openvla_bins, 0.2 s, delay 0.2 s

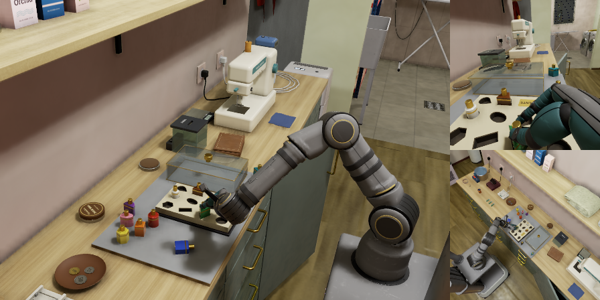R -55 153 1303, -68 34 65, 53 -39 75, 3, tips 13 26 105, 13 47 106, 6 38 54. Base. Camera 845, 6 -87 -48

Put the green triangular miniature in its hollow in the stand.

128 128 128 128 128 128 0 128 125 129 128 131 129 128 128 128 128 128 128
